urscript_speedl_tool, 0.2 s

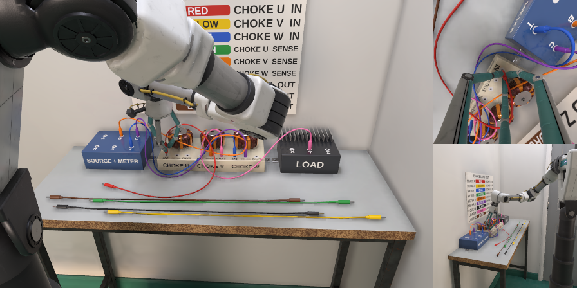R -182 538 934, -1 97 25, 8 -25 97, 5, tips 0 -11 199, 6 5 199, -7 5 199. Base. Camera 616, -2 50 87, 100 3 0

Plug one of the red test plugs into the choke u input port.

speedl(in_tool([0.002, -0.012, 0.025, 0.00, 0.00, 0.00]), a=5)
rq_move(236)
set_thumb([0.000, 0.002, -0.005])
set_index([0.000, 0.000, 0.000])
set_middle([0.006, -0.001, -0.005])
set_base([0.000, 0.000, 0.00])
